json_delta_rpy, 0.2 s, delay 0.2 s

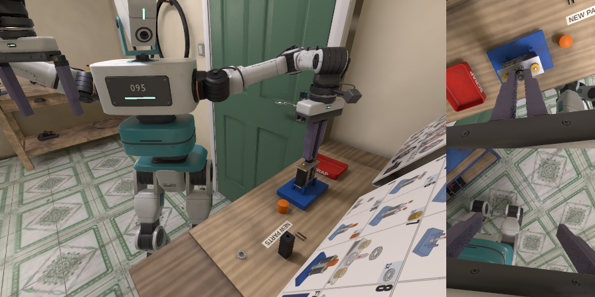R 304 -165 1158, 0 0 -100, 0 -100 0, 128. L 246 532 999, 0 0 -100, 51 -86 0, 13. Camera 784 307 1309, -88 -6 -48, -5 100 -2

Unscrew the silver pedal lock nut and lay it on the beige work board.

{"left": {"rotation": {"roll": 0.0, "pitch": 0.0, "yaw": 22.7}, "grip": 0.00}}
